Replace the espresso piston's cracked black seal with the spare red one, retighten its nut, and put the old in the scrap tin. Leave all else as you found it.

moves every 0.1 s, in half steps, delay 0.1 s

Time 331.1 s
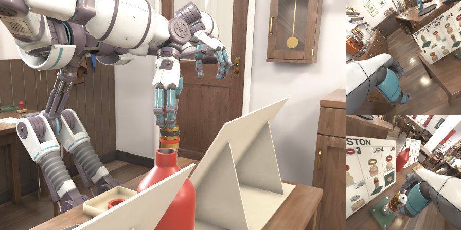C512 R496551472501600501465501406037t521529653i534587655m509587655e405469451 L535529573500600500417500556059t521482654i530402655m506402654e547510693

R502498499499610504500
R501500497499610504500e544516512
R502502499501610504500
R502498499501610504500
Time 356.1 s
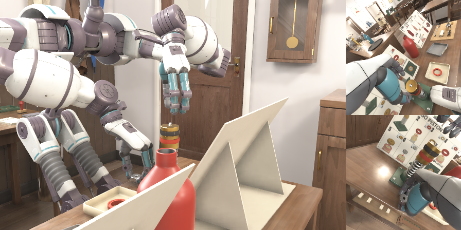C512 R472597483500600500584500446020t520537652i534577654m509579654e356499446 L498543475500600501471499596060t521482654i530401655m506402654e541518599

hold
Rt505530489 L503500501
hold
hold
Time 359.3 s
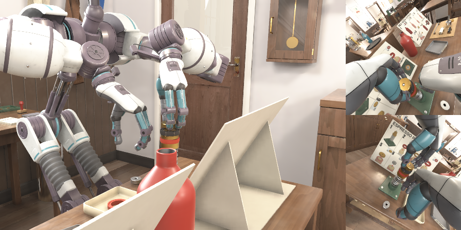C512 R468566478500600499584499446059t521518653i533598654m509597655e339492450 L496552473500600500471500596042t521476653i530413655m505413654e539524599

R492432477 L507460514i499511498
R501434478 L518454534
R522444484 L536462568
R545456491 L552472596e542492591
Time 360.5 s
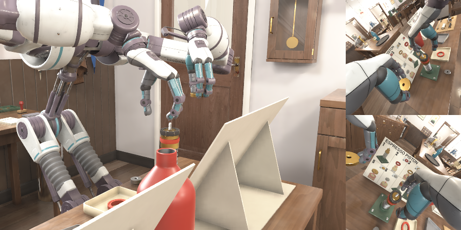C512 R491545472499600500584500446059t521518653i533598654m509597655e361480446 L519538516500600500471500596042t521476653i530413655m505414654e553519643

R520502502 L510498518
hold
L500498500
hold
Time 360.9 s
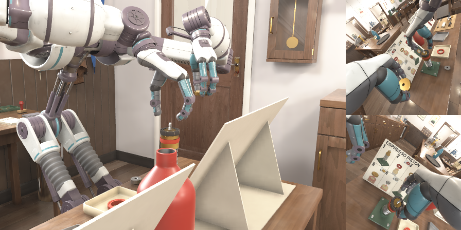C512 R496545472500600499584500446059t521518653i533598654m509597655e366479446 L522538521500600500471500596042t521476653i530413655m505414654e553518649

R498502501
R500514500
R500526500
R500532500
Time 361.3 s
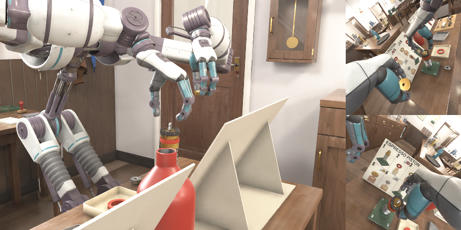C512 R496546472500600499584500446059t521518653i533598654m509597655e366479446 L522537521500600500471500596042t521476653i530413655m505414654e553518649

R498532501
R498528501
R501524502
R501522502
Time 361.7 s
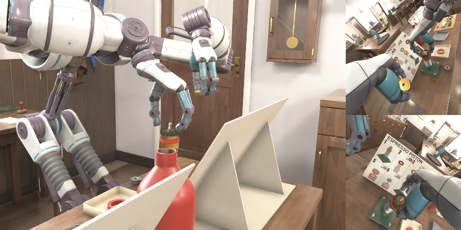C512 R496553472500600499584500446059t521518653i533598654m509597655e367482445 L522538521500600501471500596042t521476653i530413655m505414654e553518649

R500518500
hold
R498502501
R498500501
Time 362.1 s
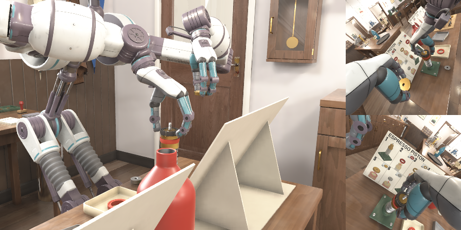C512 R496557472500600499584500446059t521518653i533598654m509597655e367484445 L522538521500600501471500596042t521476653i530413655m505414654e553518649

hold
Rt500501500i500499500m500498500
Rt500505500i500495500m500495500
Rm500495500
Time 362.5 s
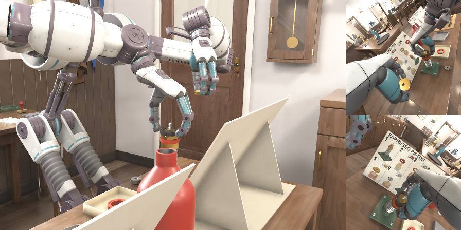C512 R496557472500600499584500446057t521519653i533597654m509596655e367484445 L522538521500600501471500596042t521476653i530413655m505414654e553518649

Rt500504500i500495500m500495500
Rt500504500i500495500m500495500
Rt500504500i500501500m500500499
Rt500501500i500499500m500499500
Rt501506499i500496499m500496499
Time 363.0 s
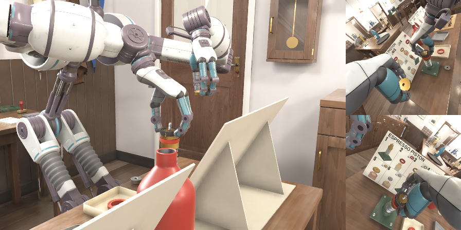C512 R496557472500600499584500446049t521524654i533593655m509592654e367484445 L522538521500600501471500596042t521476653i530413655m505414654e553518649

R500500500t501511498i500493499m500493498
Rt501513498i499492499m500492498
Rt501513498i499492499m500491498
R500492500
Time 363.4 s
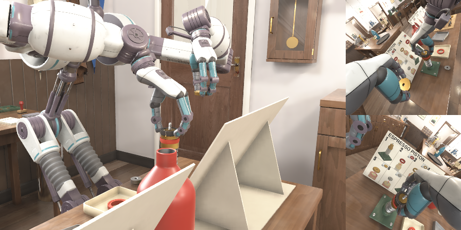C512 R496557472500600499584500446046t521525653i533592654m509591654e367484445 L522538521500600501471500596042t521476653i530413655m505414654e553518649

R500486500
R498478501t501514498e499486503
R498472501
R501466502
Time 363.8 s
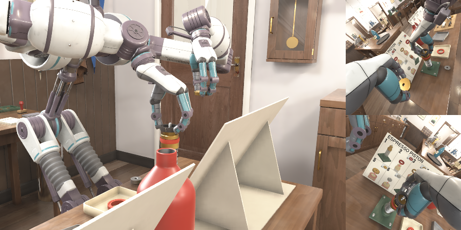C512 R496553472500600499584500446046t522525653i533591654m509590654e367482445 L522538521500600501471500596042t521476653i530413655m505414654e553518649

R499466496
R489462481500508500500
R474464460500518500500
R452476430500528500500e449504507
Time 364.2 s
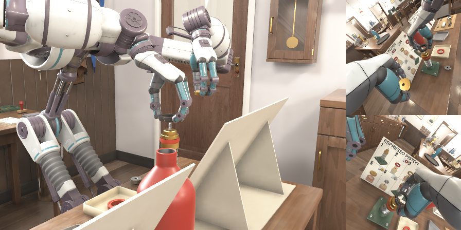C512 R494546470500600499582499442046t522525653i533591654m509590654e365480446 L522538521500600501471500596042t521476653i530413655m505414654e553518649

R438492405500538500500e437508509
R431502393501544502500
R433504392501544502500
R431506393498544501500
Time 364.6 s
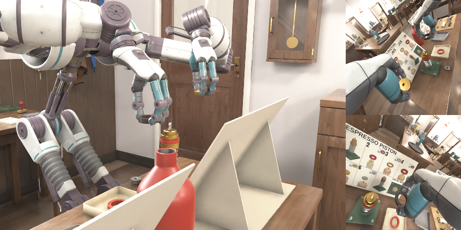C512 R481544450500600500562500422046t522525653i533591654m509590654e352482447 L522537521500600500471500596042t521476653i530413655m505414654e553518649

R431504393498544501500e455512511
R431506393499544503500
R432512394499542503500
R435530398498538501500
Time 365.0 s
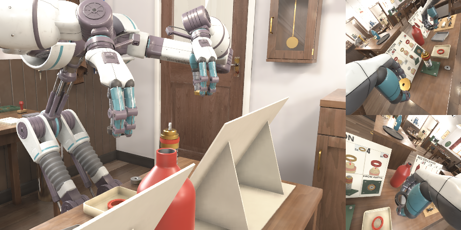C512 R466545427500600501534501406046t522525653i533591654m509590654e342486450 L522537521500600500471500596042t521476653i530413655m505414654e553518649

R439548403498532501500
R445570413499522503500
R451588426496514501500
R460600440e488518502
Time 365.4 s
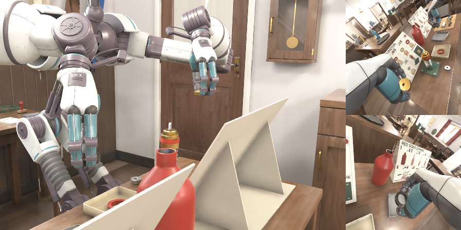C512 R453557407500600501514501401046t522525653i533591654m509590654e336491451 L522538521500600500471500596042t521476653i530413655m505414654e553518649

R468600452498502501500e494512500
R477588464e500510500
R485576475e504512499
R494560487e506510498
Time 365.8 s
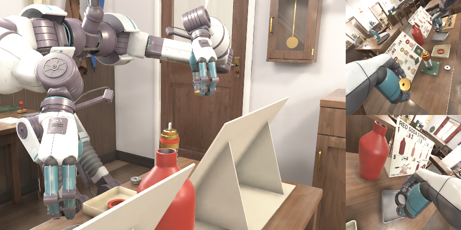C512 R447577397499600501512501401046t522525653i533591654m509590654e334494452 L522538521500600501471500596042t521476653i530413655m505414654e553518649

R497546497e508508497
R501524502e504504499
R501508502e499496498
Re498496501
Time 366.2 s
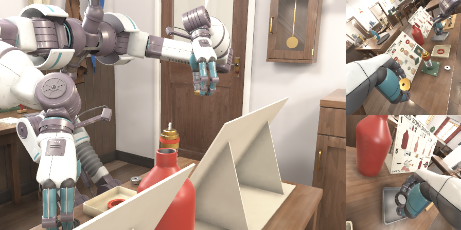C512 R446585396499600500512500401046t522525653i533591654m509590654e336496451 L522538521500600501471500596042t521476653i530413655m505414654e553518649

hold
R500502500
R497516499
R495530498
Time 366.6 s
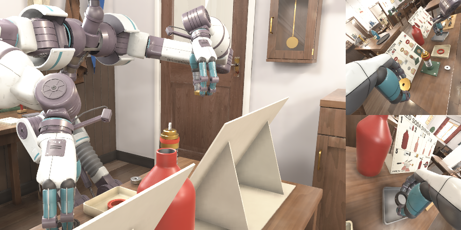C512 R446585396499600500512500401046t522525653i533591654m509590654e336495451 L522537521500600501471500596042t521476653i530413655m505414654e553518649

R495538498 Lt500486497i499511497m502505498
R497536497
R497530499499500498500t500514497m500493498
R500526500 Lt501485498m500504500
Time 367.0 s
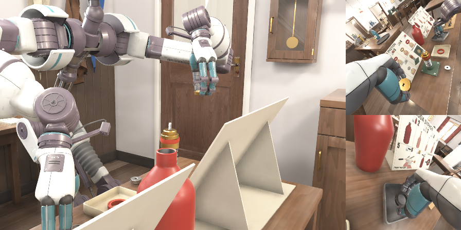C512 R445593395499600500512500401046t522525653i533591654m509590654e338497450 L522538521500600501471500596042t520477653i530414655m507414654e553518649

R501522502
R501516502
R500510500
hold
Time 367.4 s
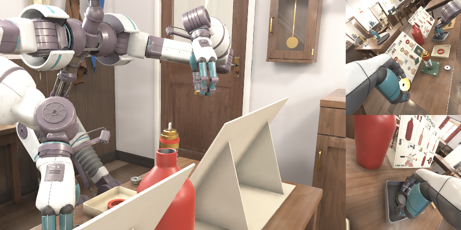C512 R445597395500600500512500401045t521524653i533591654m509590654e339498450 L522538521500600501471500596042t520477653i529414655m506414655e553518649

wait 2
Rt500511498i500495499m500495499
Rt500504500i500498500m500498500
Rt500499500i500501500m500501500
Lt502484497i499509498m501504498
R498498501i500501500m500501500
R498490501t500499500i500502500m500501500
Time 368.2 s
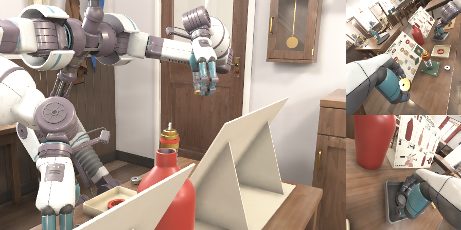C512 R445597395500600500512500401048t521523653i534592654m509591654e339498450 L522537521500600500471500596042t520477653i529414655m506414655e553519649

R500478500t500497500i500504500m500503500
R502468499t500496500m500504500
R501450502t500498500i500502500m500504500
R502430506
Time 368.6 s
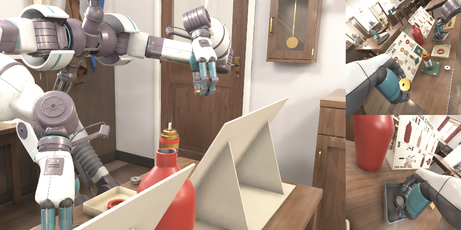C512 R445593395500600500512500401054t521520653i534596654m509594654e337497451 L522538521500600501471500596042t520476653i529414655m506414654e553518649

R512404515e484480503
R521388529
R526380538
R526382546
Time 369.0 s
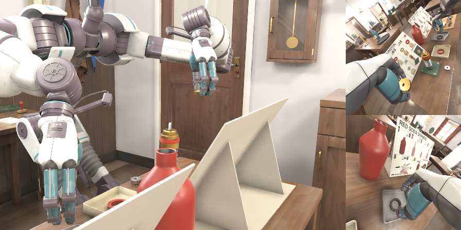C512 R448573399501600499512499401056t521519653i534596654m509597655e334494452 L522537521500600501471500596042t520476653i529414655m506414654e553518649

R532386555501498502500 Lt503485498i500510498
R537396565
R541416583501496502500e531470491
R547436600501494502500e537466489
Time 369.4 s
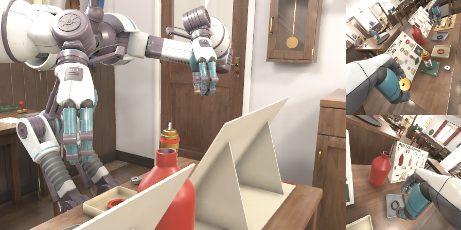C512 R454549410501600499512499401056t521519653i534596654m509597655e335490451 L522538521500600501471499596042t522476653i530414655m506414654e553518649

R547464613501494502500e547468488
R545496618503494503500
R539536607503492503500
R529572590503492501500
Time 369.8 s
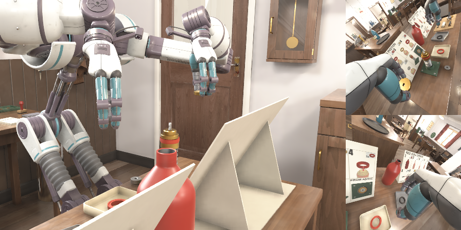C512 R464541434500600499517499401056t521519653i534596654m509597655e344484449 L522538521500600501471499596042t522476653i530414655m507414654e553518649

R511602556
R495618521e513524495
R487618498e503526497
R484606491e497526499
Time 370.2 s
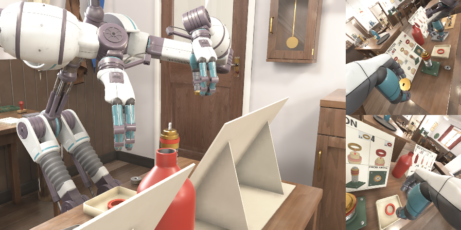C512 R467560446499600499520499402056t521519653i534596654m509597655e351487447 L522538521500600501471500596042t522476653i530414655m507414654e553518649

R486590490e500524500
R489574491
R494558494
R495544498
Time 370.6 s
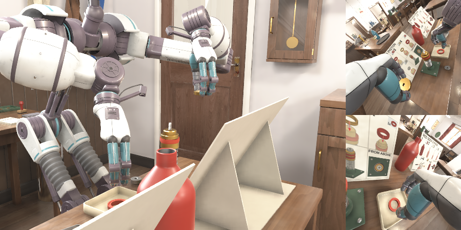C512 R465580444499600500520500402056t521519653i534596654m509597655e351492447 L522537521500600501471500596042t522476653i530414655m507414654e553518649

R497522499
hold
hold
hold
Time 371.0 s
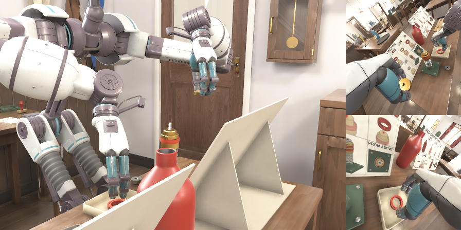C512 R464586444499600500520500402056t521519653i534596654m509597655e352494447 L522538521500600501471500596042t522476653i530414655m507414654e553518649

R502514499 Lt500485498
R504530499
R504534499
R503530501
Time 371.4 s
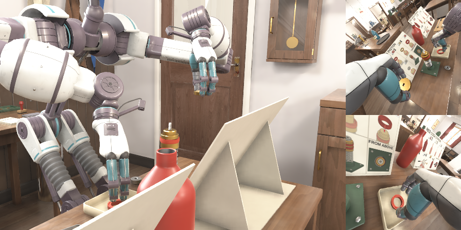C512 R464589443499600500520500402056t521519653i534596654m509597655e353495446 L522537521500600501471500596042t521476653i530414655m507414654e553518649

R501526502
R500524500e512500498
R500520500
R500516500
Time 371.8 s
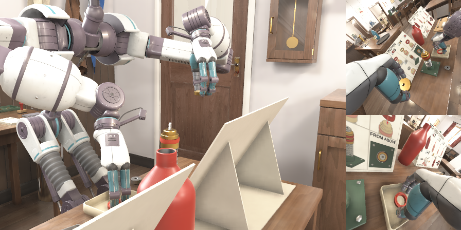C512 R465595443499600500520500402056t521519653i534596654m509597655e355496446 L522538521500600501471500596042t521476654i530414655m507414654e553518649

hold
hold
Rt500503500i500499500m500498500
Rt500506500i500495500m500495500
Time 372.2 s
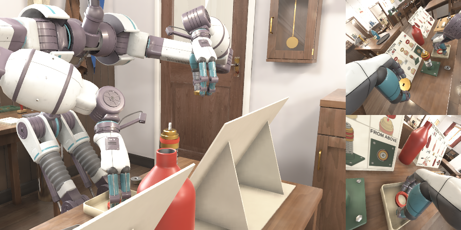C512 R465597443500600499520499402056t521519653i534596654m509596654e356497446 L522537521500600501471500596042t521476654i530414655m507414654e553518649

hold
Rt500504500m500495500
Rt500499500i500495500m499500500
Rt500501500i500499500m500499500
Rt500507499i500498500m500497499
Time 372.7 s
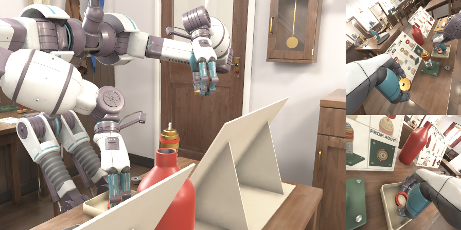C512 R465597443500600499520499402048t521523653i534592655m509592655e356497446 L522538521500600501471500596042t521476654i530414655m507414654e553518649

Rt501513498i499496499m500494498
Rt501515497i499494499m500494498
Rt501514498i499493499m500493499 Lt502485497
hold
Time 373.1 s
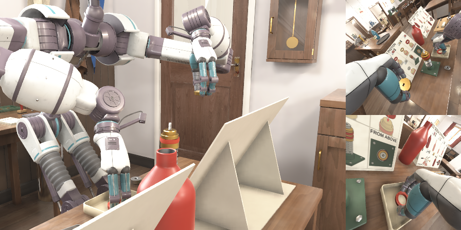C512 R465597443500600499520499402046t521525653i534591654m509592654e356497446 L522538521500600501471500596042t521476654i530414655m507414654e553518649

hold
R500498500
R500492500
R500482500
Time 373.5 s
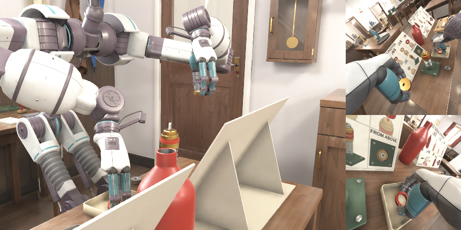C512 R465597443500600499520500402045t521526653i534591655m509592655e356497446 L522538521500600501471500596042t521476653i530414655m507414654e553518649

R500472500500498500500
R500454500500496500500
R501432502500492500500
R507408508500474500500
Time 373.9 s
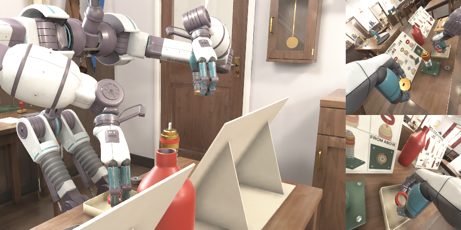C512 R465591443500600500522500402045t521525653i534591655m509591655e353495446 L522538521500600501471500596042t521476653i530414655m507414654e553518649

R515392512500454500500e443478513
R515384514500442500500e436480518
R516380516502438499500e440486521
R522384520502438499500e455488516
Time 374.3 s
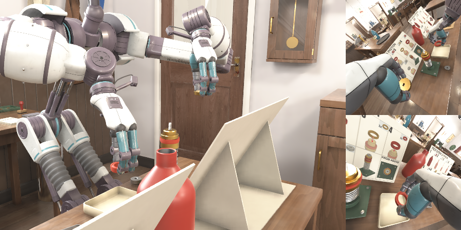C512 R467569446499600499549499413045t521525653i534591655m509591655e342491449 L522537521500600500471500596042t522476653i530414655m507414654e553518649

R531394529502440499500e480484509
R552420548502454499500e523474494
R571450564502470499500e560466484
R580480572502486499500e584462480
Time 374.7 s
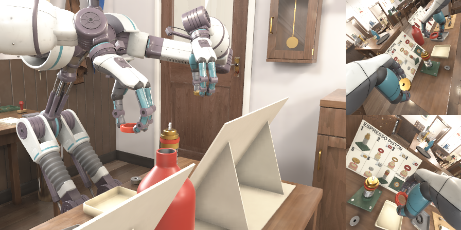C512 R474547453499600499580500440045t521525653i534591655m509591655e339487450 L521538521500600501471499596042t522476653i530414655m507414654e553519649

R575498569500496500500e591468481
R565506560e584472486
R553508549e571480490
R536512536e553492494
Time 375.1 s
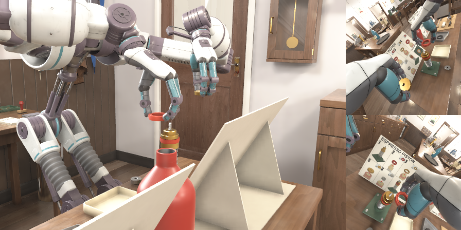C512 R490545467499600499584500446045t521525653i534591655m509591655e358480447 L522538521500600501471499596042t522476653i530414655m507414654e553518649

R523512524e530494496
R510508509
R503504501
R500500500
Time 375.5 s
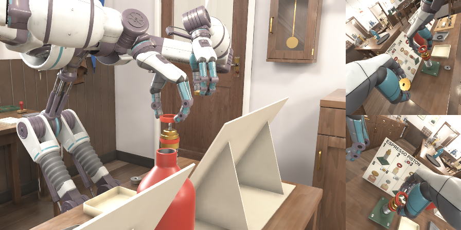C512 R496547472499600499584500446045t521525653i534591655m509591655e366478446 L522538521500600501471499596042t522476653i530414655m507414654e553518649

hold
R500500500
R500508500
R500516500
R500522500
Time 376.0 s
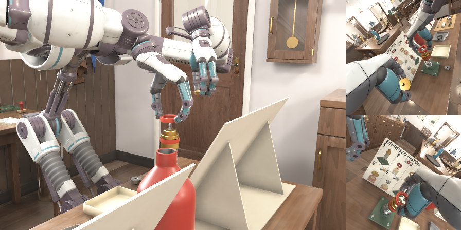C512 R496548472500600499584500446045t521525653i534591655m509591655e366479446 L522537521500600501471500596042t522476653i530414655m507414654e553518649

R500522500
R500518500
R500514500
R500512500
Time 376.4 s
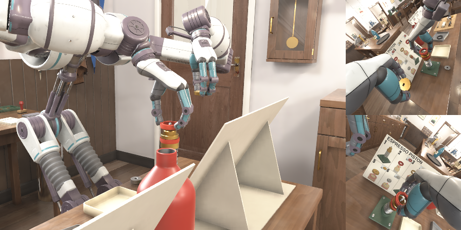C512 R496552472500600499584500446045t521525653i534591655m509591655e367480445 L522538521500600501471500596042t522476653i530414655m507414654e553518649

R500512500
R500512500
R500512500
R500510500
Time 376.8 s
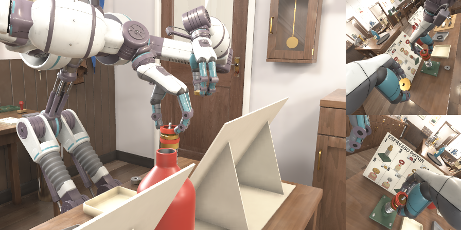C512 R496555472500600499584500446045t521525653i534591655m509591655e367481445 L522538521500600501471500596042t522476653i530414655m507414654e553518649

R500506500
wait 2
Rt501507499i500497499m500496499
Rt500499500i500499500m500499500
Ri500501500m500501500
hold
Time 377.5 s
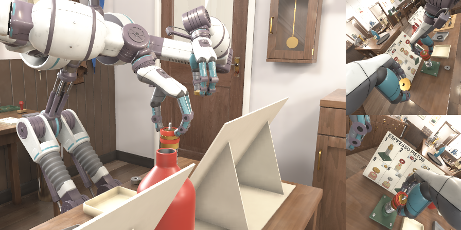C512 R496556472500600499584500446047t522524653i534591654m509592655e368482445 L522538521500600501471500596042t522476653i530414655m507414654e553518649

R498494501t500500499i500501500m500502500
R498486501t500499500i500502500
R500478500t500496500i500505500m500504500
R501474502
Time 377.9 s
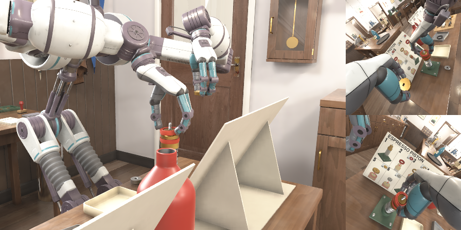C512 R496554472500600499584500446050t521523653i534594655m509594655e367482445 L522538521500600501471500596042t522476653i530414655m507414654e553518649

R500468500i500502500e494484502
R496466501e492484503
R478466503e476490504
R454470507m500499500e453500506 L496498495
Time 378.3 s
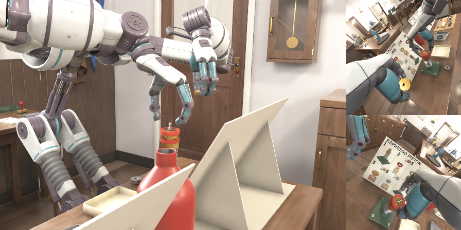C512 R495547473500600499584500446057t521520653i534597655m509597655e366479446 L522538521500600501471500596042t522476653i530414655m507414654e553518649

R420486513e419514509 L486500473
R396502517 L473502446
R392528518 L459504419
R407550519 L452504398
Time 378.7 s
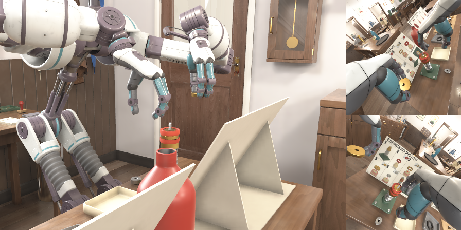C512 R478546476500600499584499446056t521519653i534597655m509596655e350482448 L518538514500600501471499596042t522476653i530414655m507414654e553519642

R448582520 L450510390e479496384
R488604519 L450514390e474494388
R511610519 L451516401e469500398
R516600516 L452520411e467506412
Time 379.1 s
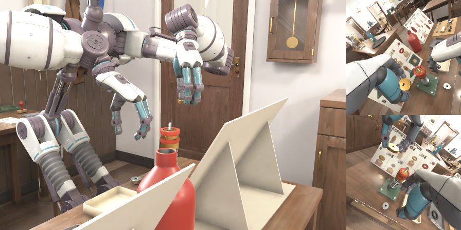C512 R468564480500600499584500446056t521519653i534597655m509596655e340491450 L507541490500600501471499596042t522476653i530414655m507414654e548518618

R515584514 L453522425e468510426
R510570511 L458522440e475508445
R508554510 L471522459
R506540506e519504493 L485520475
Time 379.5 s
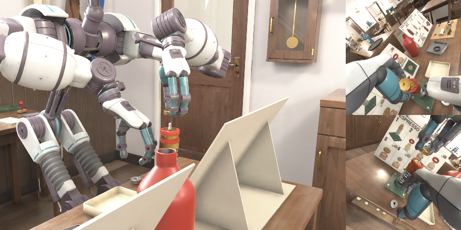C512 R471582483499600499584500446056t521519653i534597655m509596655e349494447 L498545475500600501471499596042t522476653i530414655m507414654e542519601

R506520504 L494512489498500501500
hold
hold
R498500501
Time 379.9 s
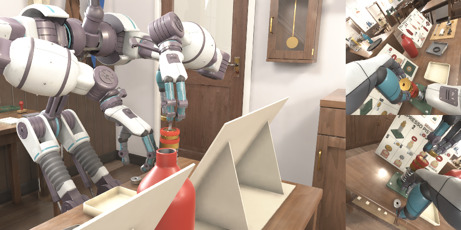C512 R472586483499600499584500446056t521519653i534597655m509596655e353494446 L496548473500600501471499596042t522476653i530414655m507414654e540521598

R498504501t500502500i500498500m500498500 L498500501
R498516501t500505500i500495500m500494500 L500504500
R498530501t500509500i500492500 L500506500
R498538501t500504500i500495500m500494500 L500508500
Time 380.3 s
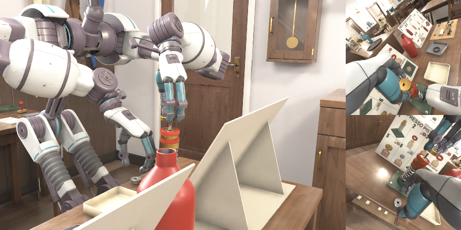C512 R472588484500600499584500446050t521522653i534593655m509592655e353495446 L496548473500600501471500596042t522476653i530414655m507414654e540521598

R498536501t500503500i500495500m500495500 L500510500
R498532501t500503500 L500510500
R498526501i500497500 L500510500
R500522500t500502500m500498499 L500510500
